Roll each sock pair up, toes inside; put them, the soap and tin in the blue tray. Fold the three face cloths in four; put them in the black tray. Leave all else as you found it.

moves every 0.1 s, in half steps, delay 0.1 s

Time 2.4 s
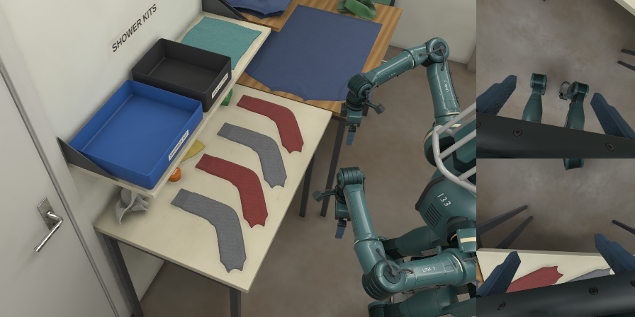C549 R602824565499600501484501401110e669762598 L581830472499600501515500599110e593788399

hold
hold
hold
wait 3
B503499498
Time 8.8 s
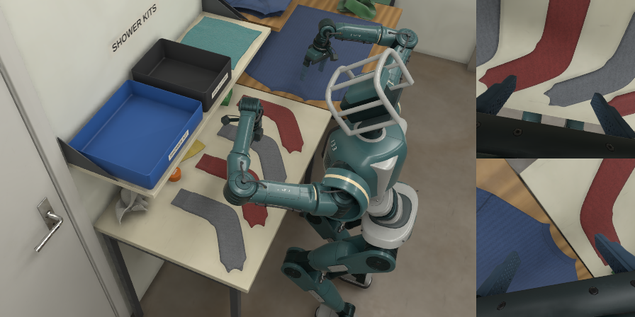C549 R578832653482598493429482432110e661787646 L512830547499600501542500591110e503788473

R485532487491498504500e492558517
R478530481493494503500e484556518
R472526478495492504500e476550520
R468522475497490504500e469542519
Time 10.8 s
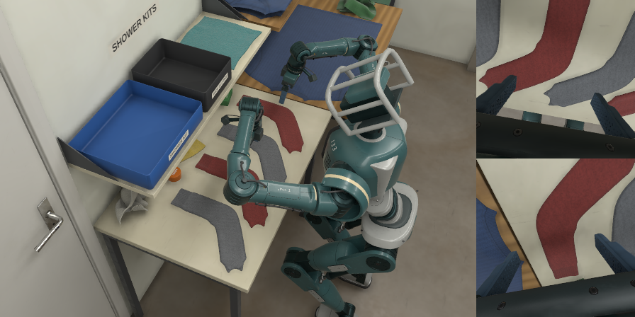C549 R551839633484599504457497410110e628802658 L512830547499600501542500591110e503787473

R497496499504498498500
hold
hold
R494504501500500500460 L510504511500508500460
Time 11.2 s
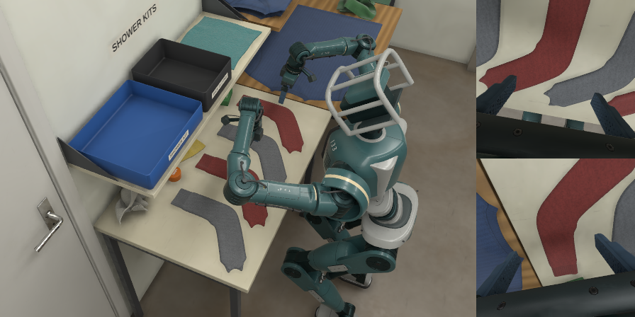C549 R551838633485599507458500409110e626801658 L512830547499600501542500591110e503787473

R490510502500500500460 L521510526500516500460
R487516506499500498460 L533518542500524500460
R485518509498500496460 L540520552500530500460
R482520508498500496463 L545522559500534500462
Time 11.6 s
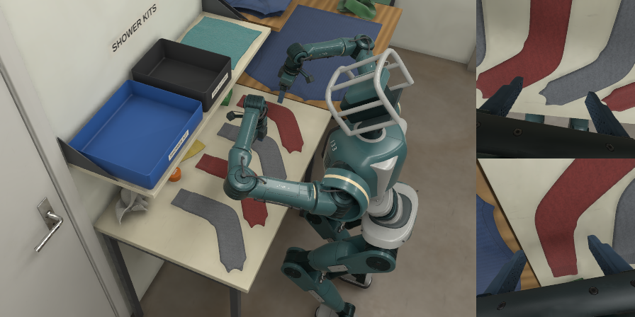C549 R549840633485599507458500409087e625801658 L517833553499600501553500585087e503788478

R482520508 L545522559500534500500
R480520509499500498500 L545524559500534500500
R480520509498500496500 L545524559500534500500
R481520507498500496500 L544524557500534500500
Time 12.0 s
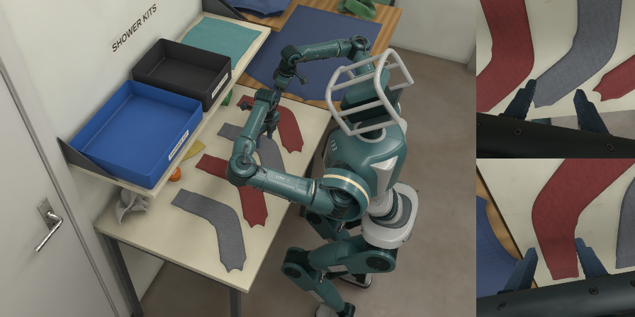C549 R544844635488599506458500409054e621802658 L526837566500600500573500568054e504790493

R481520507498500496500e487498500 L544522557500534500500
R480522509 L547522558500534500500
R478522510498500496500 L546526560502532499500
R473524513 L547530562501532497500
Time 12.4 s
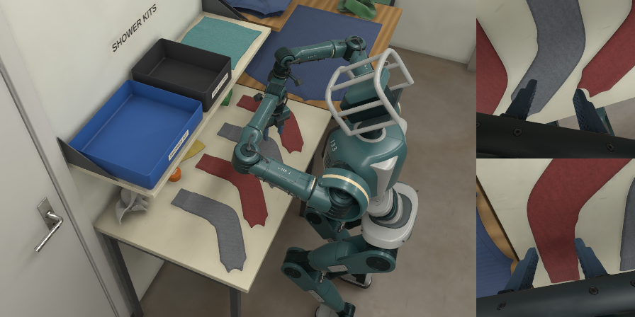C549 R540849637490599505458500409054e617802657 L536842578499600500588501548054e508793507

R465526514497500495500 L548536561500532500500
R456532518497500493500 L548544561500530500500
R447536523497500493500 L547550558502524499500
R441538525497500493500 L544554557502522499500
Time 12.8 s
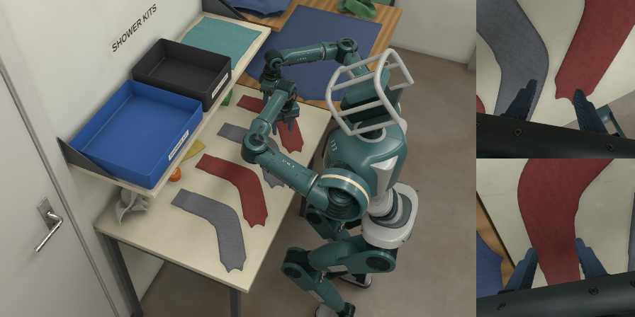C549 R532855641495600502458500409054e609804656 L546851591500600499596500527054e516797521

R445538524497500493500 L542554551502520499500
R463534515 L527552534501514502500
R484526508 L512542516
R495512503 L504524505
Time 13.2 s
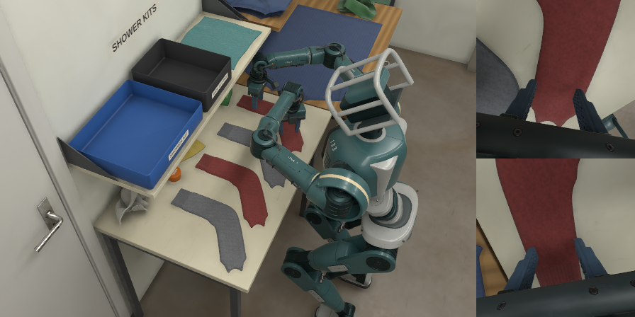C549 R523862645500600500458500409054e598807653 L553861600500600499599500516054e523804531

R498504501
R500500500500500500500
R500500500
L500500500
hold
R500502500 L500502500
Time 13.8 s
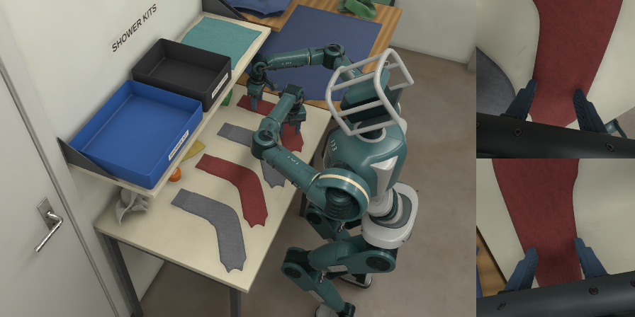C549 R522864645500600500458500409054e597808652 L553864601500600500599500516054e524805532

R500504500 L500504500
R500506500 L500506500
R500506500 L500506500
R500506500 L500506500
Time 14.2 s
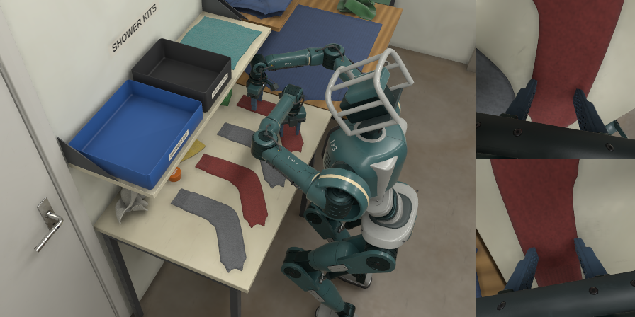C549 R522865645500600500458500409054e597808652 L553865601500600500599500516054e524806532

R500506500 L500506500
R500506500 L500506500
R500506500 L500504500
R500506500 L500504500
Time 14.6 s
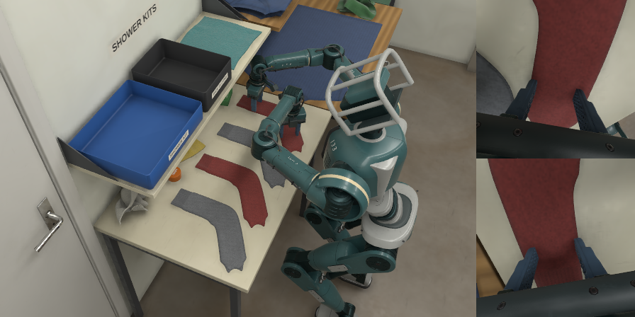C549 R522866645500600500458500409054e597808652 L553866601500600500599500516054e524806532

R500506500 L500504500
R500506500 L500506500
R500506500
R500506500
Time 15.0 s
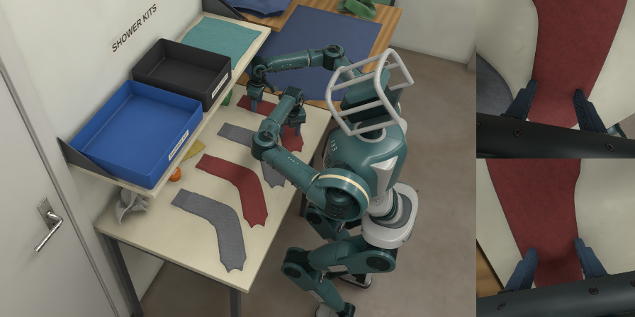C549 R522867645500600501458500409054e597809652 L553866601500600500599500516054e524807532

R500508500
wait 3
R500506500498500501495 L500506500500500500495
hold
R500506500498500501495 L500504500
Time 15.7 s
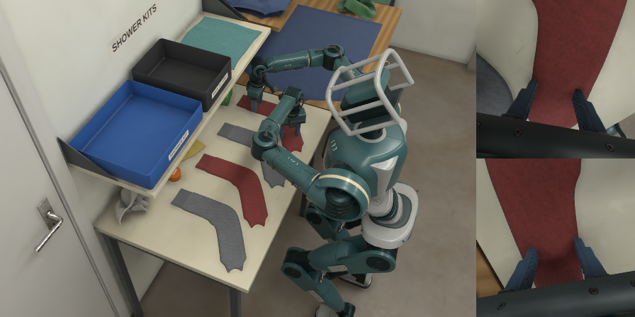C549 R522867645499600501458501409050e597809652 L553866601500600500599500516049e524807532

R500508500497500499495 L497504499498500501495
hold
R499506498500500500495 L498506501500500500495
hold
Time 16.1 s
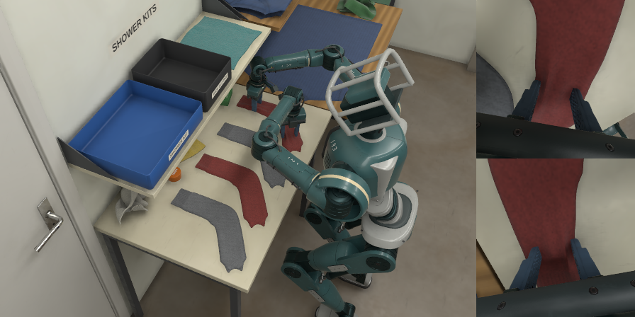C549 R522867645500600501458500409041e597809652 L553866601500600500599500516040e524807532

R499506498498500501495 L498504501500500500495
R500506500
R500508500497500499495 L497504499498500501495
hold
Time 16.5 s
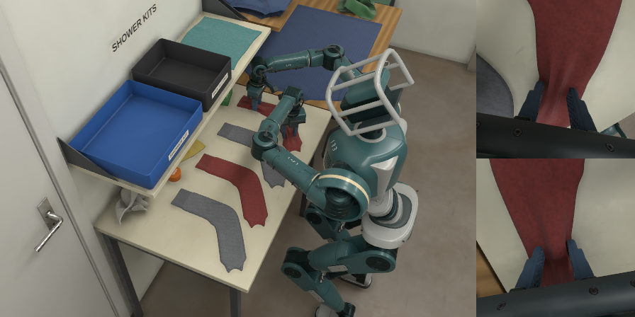C549 R522867645499600501458500409035e597809652 L553866601500600500599500516035e524807532

R502506499500500500495 L500506500500500500495
hold
R500506500498500501495 L498506501500500500495
R500508500 L498504501
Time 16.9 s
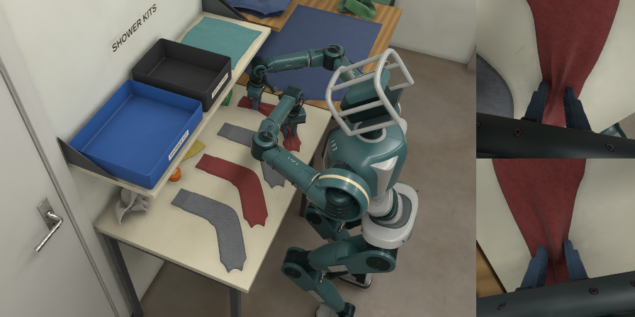C549 R522867645499600501458501409021e597809652 L553866601500600500599500515021e524807532

R500508500499500498495 L499504498500500500495
R500506500 L500506500
R500506500500500500495 L498506501498500501495
hold
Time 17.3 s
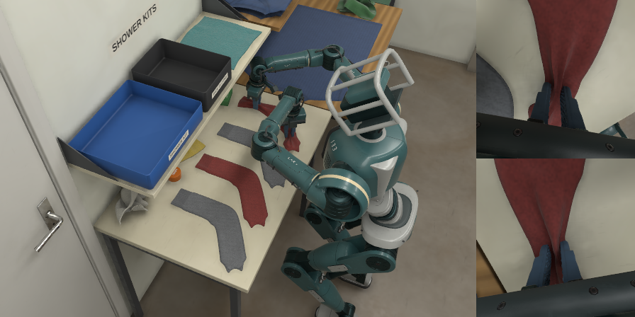C549 R522867645500600501458501409012e597809652 L553866601500600500599500515011e524807532

R500506500498500501497 L499504498500500500497
R500508500
R500508500500500500497 L498506501500500500497
hold
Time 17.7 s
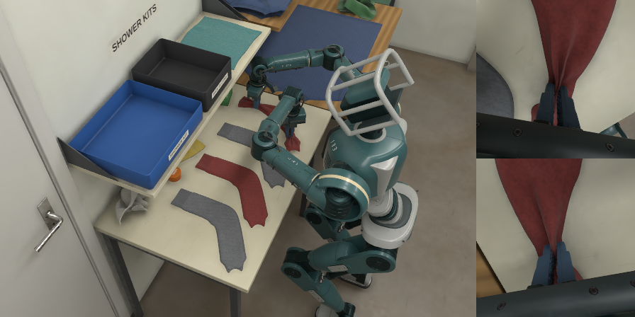C549 R522867645499600500458500409007e597809652 L553866601500600500599500515006e524807532

R501506502
hold
L500504500
R501508502499500498505 L500504500500500500505
hold
L500506500
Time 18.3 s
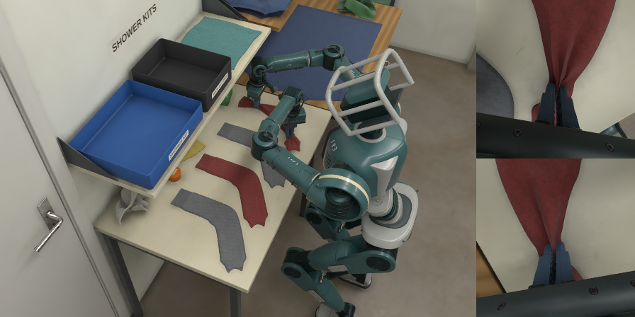C549 R522867645499600500458500409004e597809652 L553866601500600500599500515005e524807532

R500506500
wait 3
R501508502
L500504500
hold
R501506502
L500506500
hold
hold
R501502502503500505500 L498500501
R503494501505500511500 L498494501
R503484501508502516500 L500484500
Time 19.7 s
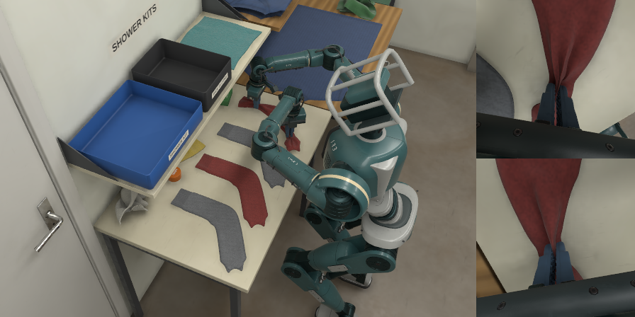C549 R522867645498600501458500409004e598809653 L553866601500600500599500515005e524807532

R502476499509502520500 L500474500
R502470499508500523500 L499470498
R500466500509500524500 L499468498
R500458496510500522500 L500460496
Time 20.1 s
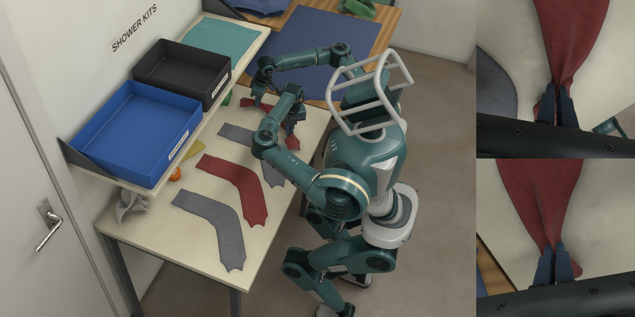C549 R523863645484599507458500409004e605808655 L553862601500600500599500515005e524804532

R501450493509500520500 L499454494498500501500
R500446491508500518500 L498450492
R500448491508500516500 L500450491
R498458492506500513500 L500458491
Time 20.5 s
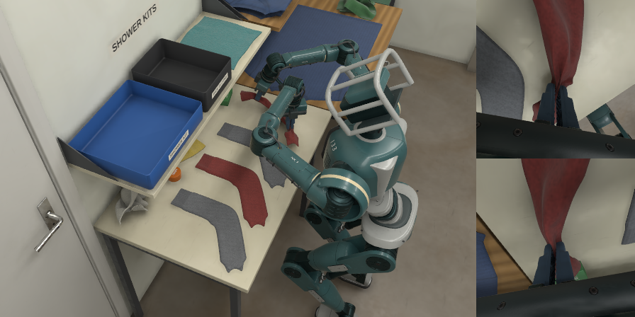C549 R523854644471595513458500409004e612806656 L553853600500600500599500515005e523799531

R500470496504500509500 L501470493
R499486498 L499486498
hold
hold
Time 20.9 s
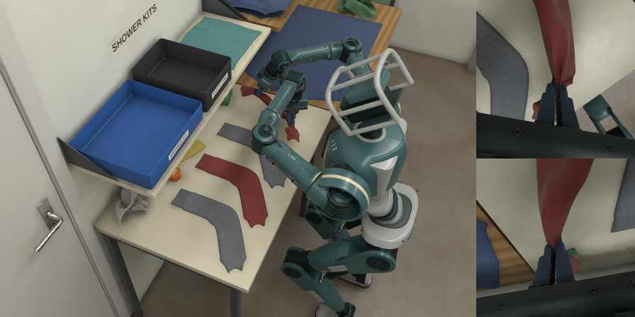C549 R523846642463591517458500409004e614804657 L553845598500600500599500515005e523796530

L500500500
hold
hold
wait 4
R492500484 L492500484
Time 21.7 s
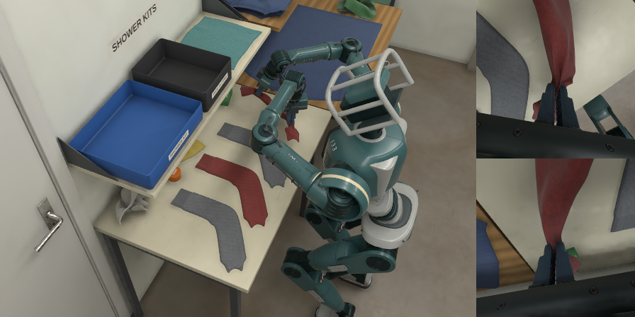C549 R523846642463591517458500409004e614804657 L553845598500600500599500515005e523796530

R485500463 L485500463
R475498441 L472500440
R466498427e440488484 L466500427
R463498420e436486481 L465500419
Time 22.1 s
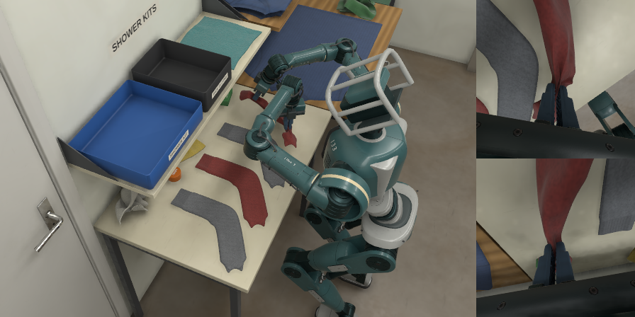C549 R520846635463591517458500409004e608804656 L550845591500600500599500515005e518796524

R463500420 L464500418
R465502419 L464498418
R465500419 L463498420
R463498420 L465498419499498498500
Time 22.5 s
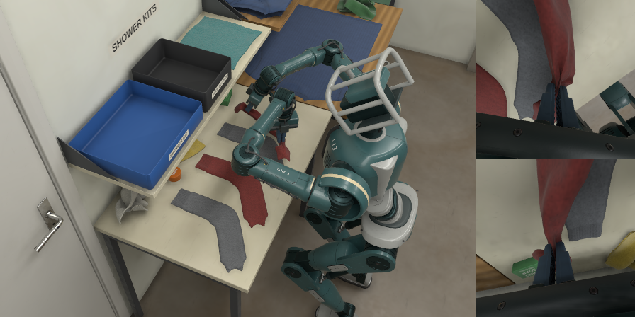C549 R511845616463591517458500409004e594802651 L541845572500600500599500515005e508796507

R463498420 L464500418
R462500418 L462500418
R464500418 L463500420
R465500419 L465500419
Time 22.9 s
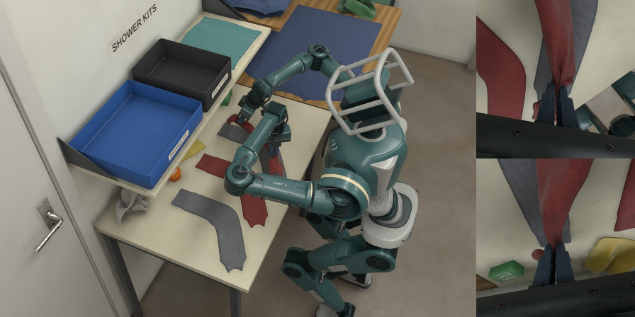C549 R503845599463591517458500409004e579801642 L533845554500600501599500516005e502797489

R463498420 L465500419
R463498420 L464498418
R463500420 L462498418
R463502420500500500500 L463502420e516504406
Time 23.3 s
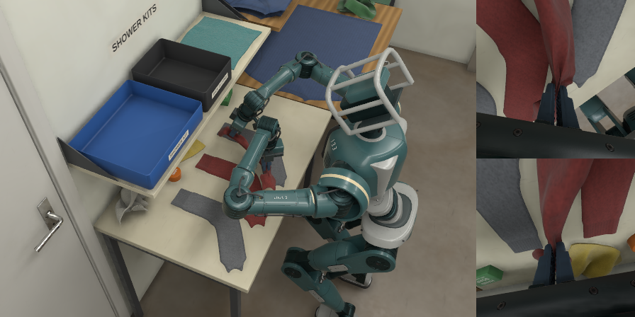C549 R495845581463591517458500409004e566800629 L526845537500600501599500516005e501799469

R463506420499500498500 L465508421
R466518427497500495500 L469518428
R469530437495500489500 L469530439
R475546456490500483500 L475546456
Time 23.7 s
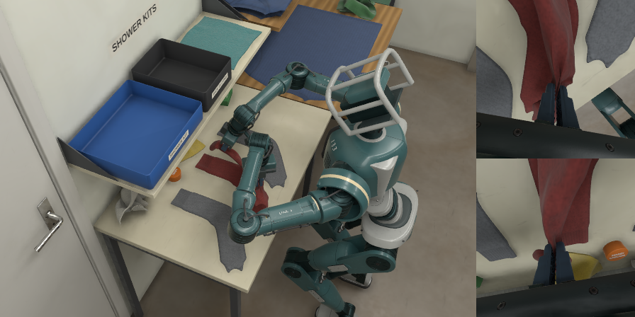C549 R487847565466593516457500409004e557800614 L518848521500600500599500516005e506802449

R482554471489500481500 L482554471
R487548482490498483500 L489548481
R491534486494498487500 L492534488
R497518493 L497518493500500500500
